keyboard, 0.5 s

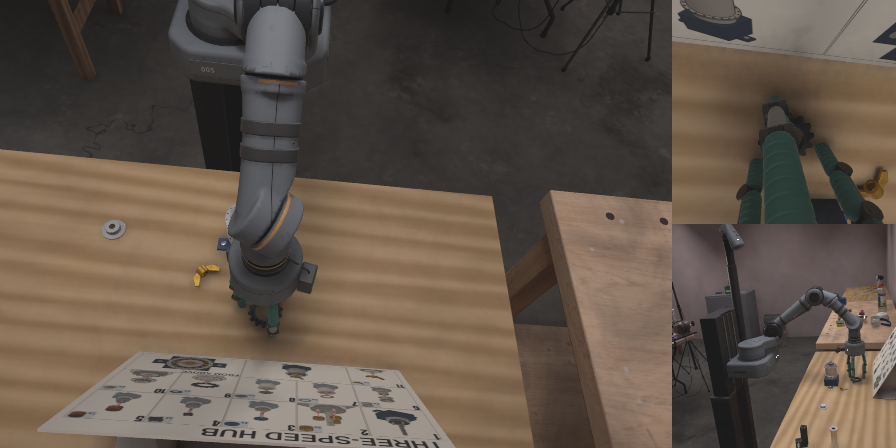R -26 779 297, 0 100 0, -69 0 -73, 69. Base. Camera 795, 10 85 52, 99 -12 0

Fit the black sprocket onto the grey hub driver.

> f2 x15
